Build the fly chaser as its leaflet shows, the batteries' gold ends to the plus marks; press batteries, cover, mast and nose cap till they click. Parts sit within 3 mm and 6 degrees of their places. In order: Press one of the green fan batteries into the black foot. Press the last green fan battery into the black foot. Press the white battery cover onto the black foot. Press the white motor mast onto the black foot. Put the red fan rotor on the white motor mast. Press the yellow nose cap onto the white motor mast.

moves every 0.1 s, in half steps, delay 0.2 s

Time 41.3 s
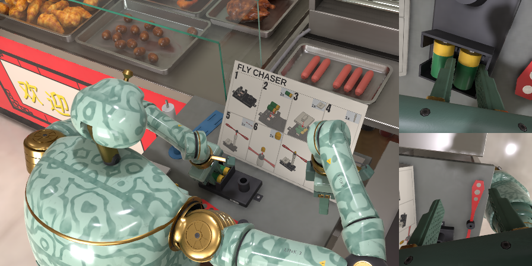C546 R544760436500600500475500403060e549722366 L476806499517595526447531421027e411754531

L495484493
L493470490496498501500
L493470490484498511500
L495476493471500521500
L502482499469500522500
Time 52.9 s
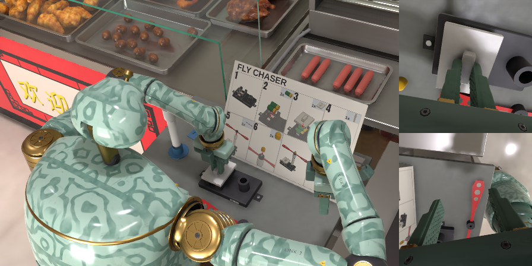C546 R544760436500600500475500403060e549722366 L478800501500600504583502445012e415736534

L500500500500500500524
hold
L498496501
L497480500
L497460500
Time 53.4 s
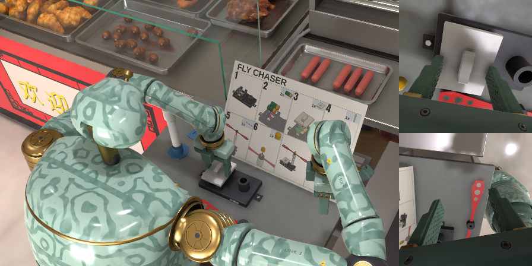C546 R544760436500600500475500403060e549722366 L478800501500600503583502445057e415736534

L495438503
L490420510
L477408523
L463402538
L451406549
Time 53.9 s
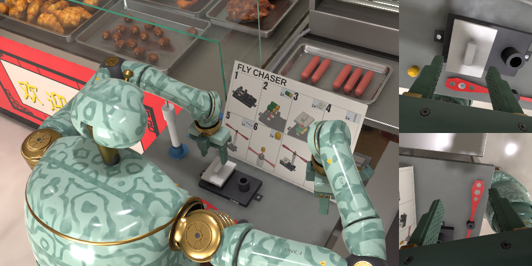C546 R544760436500600500475500403060e549722366 L475781503500600503583502445057e411722536

L445410558
L442418563498500504500
L438424568
L436430572
L434440573
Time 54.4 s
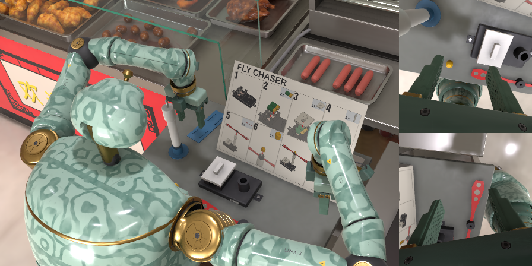C546 R544760436500600500475500403060e548722366 L460757519500600502583501445057e391708540

L436462572498498501500
L442488563
L465518537
L488536514
L498526504
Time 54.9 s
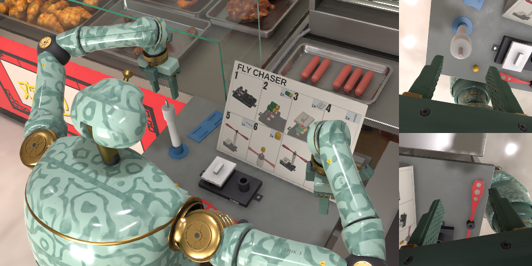C546 R543760436500600500475500403060e548722366 L445750535500600500584500445057e373708541

hold
L499500498
hold
L499504498
L499520498
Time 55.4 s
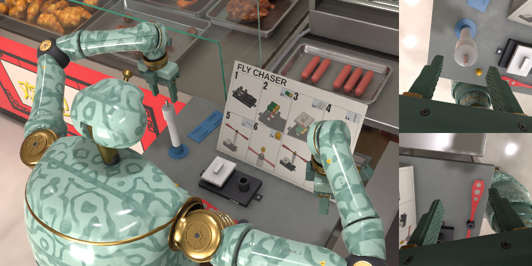C546 R544760436500600500475500403060e549722366 L445753535500600500584501445057e373710542

L499540498
L498558497
L498564497499502498500
L500554497
L499538498
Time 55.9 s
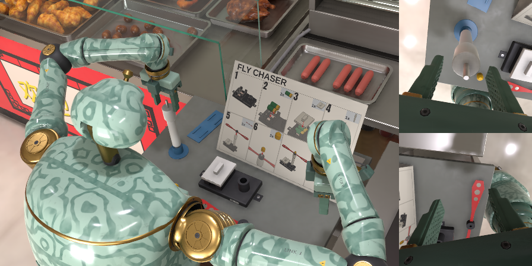C546 R544760436500600500475500403060e549722366 L444766535500600500583500445057e373718543

L499518498
hold
L500500500
hold
L499500498500500500460
L499498498500500500460
L500498500500500500460
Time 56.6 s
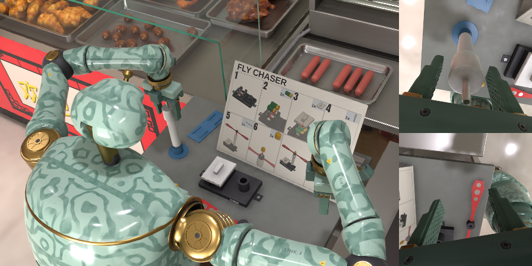C546 R544760436500600500475500403060e549722366 L444771535500600500583500445057e372722544

L500498500500500500463
L499496498
L499482498
L500466500
L500450500
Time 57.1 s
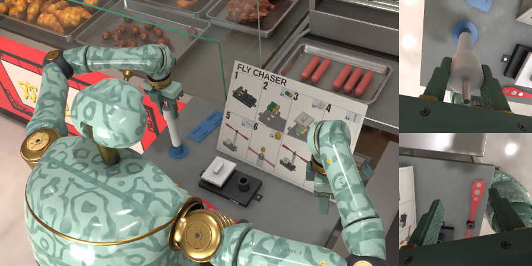C546 R544760436500600500475500403060e549722366 L444771535500600500583500445037e372721543

L507440493
L529438472
L553442450
L568456437
L574470431
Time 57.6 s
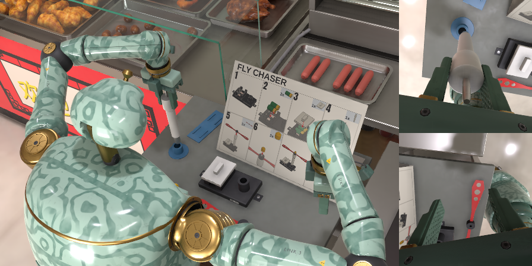C546 R543760436500600500475500403060e549722366 L449756531500600500583500445037e380709542

L577478429
L579482428
L579486425
L578488426
L578492426499500498500
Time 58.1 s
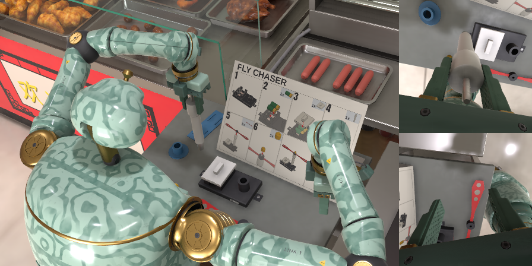C546 R544760436500600500475500403060e549722366 L471749512499600500583501445037e405701534

L577498429
L573510434
L562524442
L538534464
L516536484
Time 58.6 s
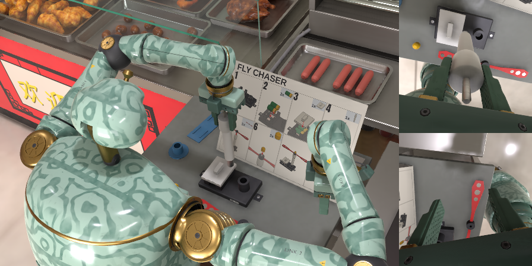C546 R544760436500600500475500403060e549722366 L492749493499600500583501445037e427702520

L503522498
hold
hold
hold
L499502498
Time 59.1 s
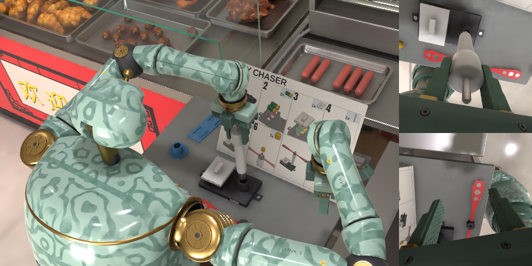C546 R544760436500600500475500403060e549722366 L496755489500600500583500445037e429705519

L498506497
L499508496
L500508497
L500508500
L497508500
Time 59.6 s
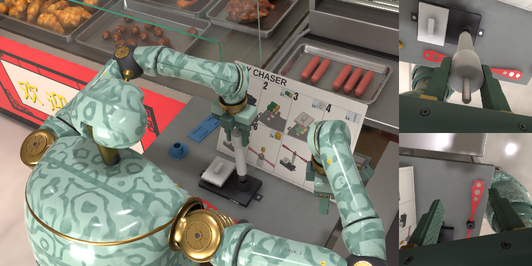C546 R544760436500600500475500403060e549722366 L496757489500600501583500445037e430706519

L497510500
L500510500
L499510498
L499508498
L497508500
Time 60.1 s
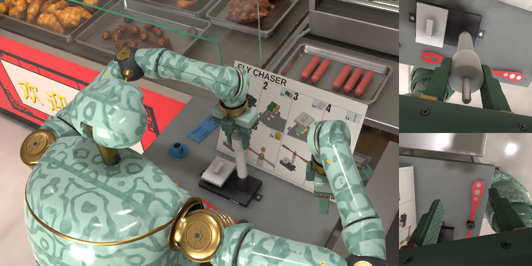C546 R544760436500600500475500403060e549722366 L496760489500600501583500445037e430708520

L497510500
L499510498
L499510498498500501500
L499508498
L497508500
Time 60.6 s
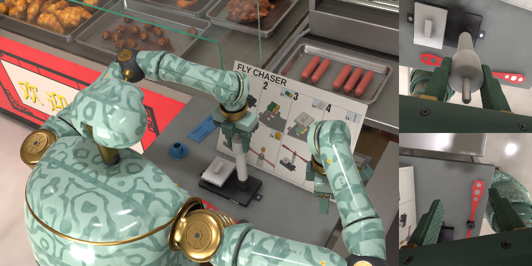C546 R544760436500600500475500403060e549722366 L496764489500600500583500445037e430710520

L497510500
L499510498
L499510498
L499510498
L497512500
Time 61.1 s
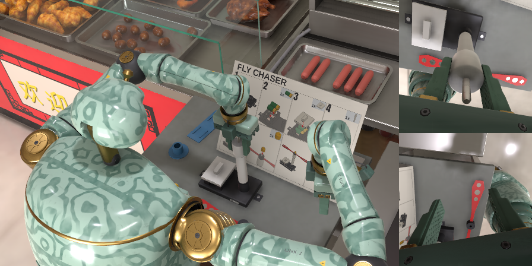C546 R544760436500600500475500403060e549722366 L496766489500600500583500445037e430712521

L497516500
L499520498
L499520498
hold
hold
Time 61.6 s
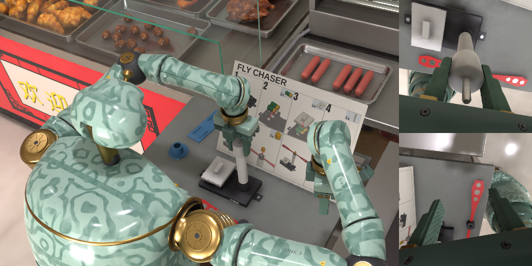C546 R544760436500600500475500403060e549722366 L496767489500600501583500445037e431712521

L497512500
L497506500
L497500500
L497494500
hold
hold
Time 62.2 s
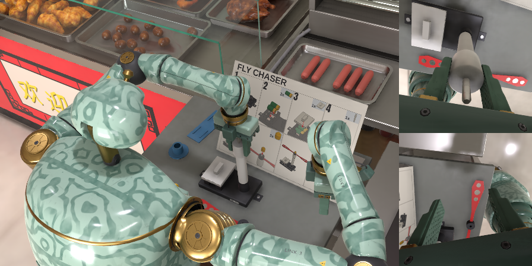C546 R544760436500600500475500403060e549722366 L496767489500600501583500445037e431712521

L497498500500500500500
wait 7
R497498500500500500492 L497498500500500500517
hold
hold
R500500500 L500500500
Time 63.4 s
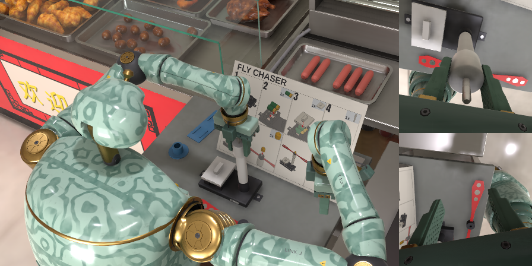C546 R544760436500600500475500403052e549722366 L496767489500600501583500445054e430712521

L500496500
L499480498
L497460500
L498446501
R496502501 L498432501
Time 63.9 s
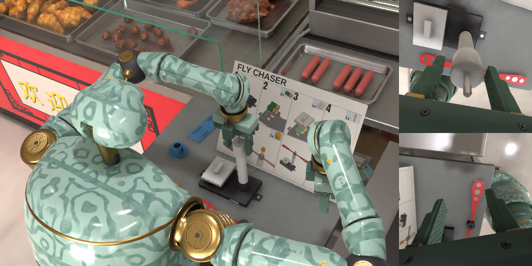C546 R544760436500600500475500403052e549722366 L496762489500600501583500445054e430709520

R479514508500502500500 L498412501
R460528516500506500500 L492396506
R438544526500510500500 L471400518
R421554534500514500500 L448422534
R412560538501516502500 L428482548
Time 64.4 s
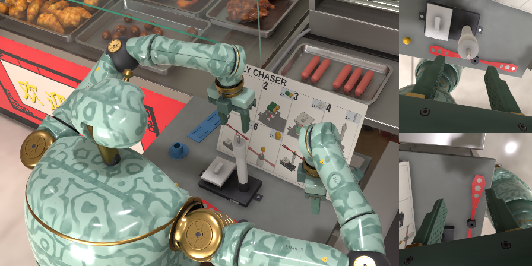C546 R535766440500600500471500404052e550721370 L493738490501600501583500445054e426695517

R410562539503518500500 L417540553
R409564537503520500500 L419574552
R409564537501520502500e516504606 L421584548
R412568538501520502500e510512615 L425588546498500501500
R416570534501518502500 L425588546
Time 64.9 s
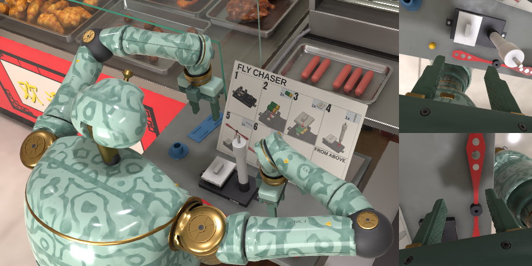C546 R511784450501600499454500411052e555720394 L472747504501600500583500445054e406701533

R426572527501516502500 L426586544
R440572523501512502500 L426586544
R465560512503506500500 L426584544
R486544505 L426582544
R497522500 L431578541
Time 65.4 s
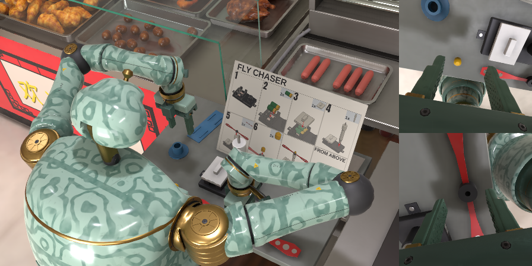C546 R494803456501600499443500418052e553731419 L451772517500600499583499445054e383721543

R500506500501500502500 L440570537
L452554529
L468536520
L484518509
hold
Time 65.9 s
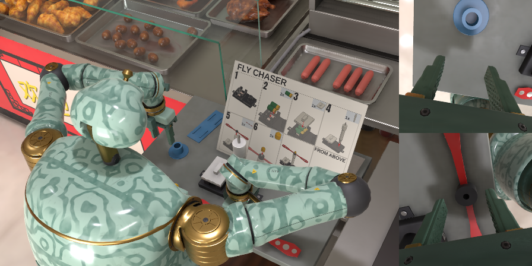C546 R494806457500600500443500418052e553733419 L436789526500600499583499444054e365733543

hold
R499500498 L500498500
hold
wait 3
R497514500500502500500
R497530500
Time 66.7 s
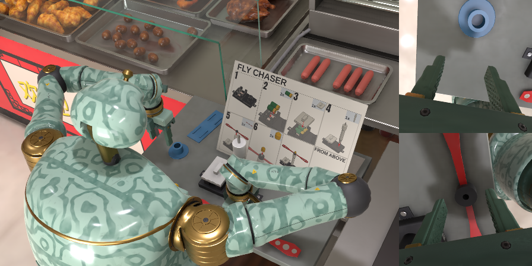C546 R494806456500600500443500418052e553733419 L436790527500600499583500445054e365734543

R499536498502502499500
R499532498
R498516501
R500504500
hold
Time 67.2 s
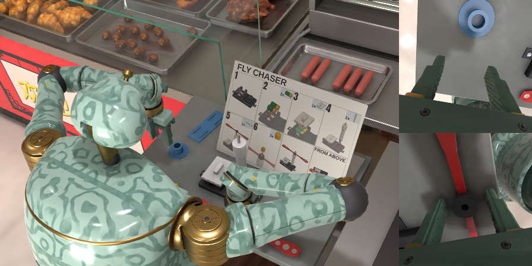C546 R493814457500600500442500419052e552738420 L436790527500600499583500445054e365734543

hold
R499498498500500500460
R499498498500500500460
R500500500500500500460
R500500500
R500496500
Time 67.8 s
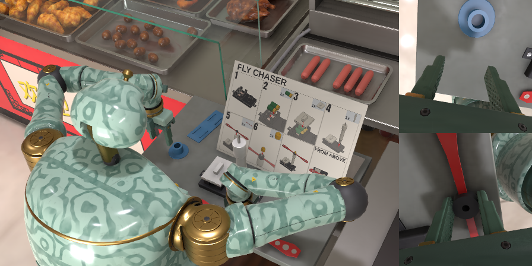C546 R493814457500600500442500419030e552738420 L436790527500600499583500445054e365734543

R500484500
R499466498
R499442498
R498420501
R498404501498498501500
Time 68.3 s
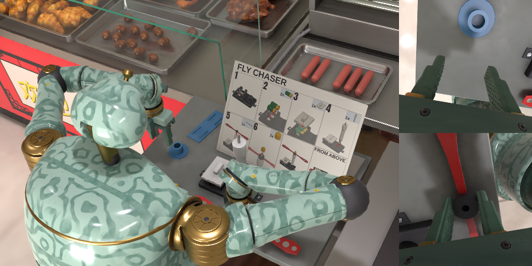C546 R493806457500600501442501419030e553733419 L436790527500600499583500445054e365734543

R501394502
R501392504498496501500
R499394508
R500394514
R502394523500498500500
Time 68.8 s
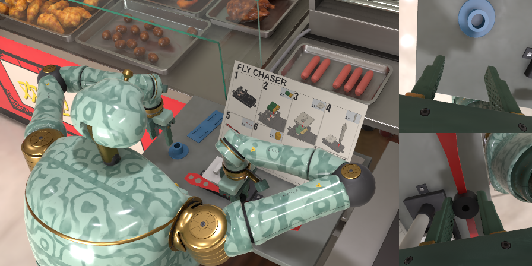C546 R493778458500600500444500417030e553717416 L436790527500600499583500445054e365734543

R502400538
R502406552e474440526
R505416567
R505430577
R508454585500500500500
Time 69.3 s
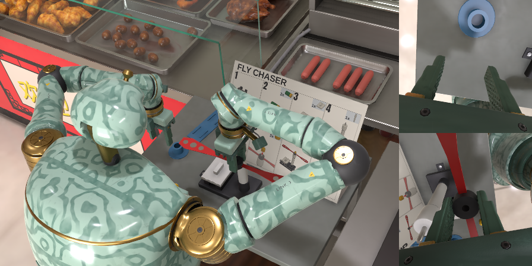C546 R494751470500600500445500417030e547701420 L436790527500600499583500445054e365734543

R511480582
R510508559
R506524533502500499500
R502518513
hold
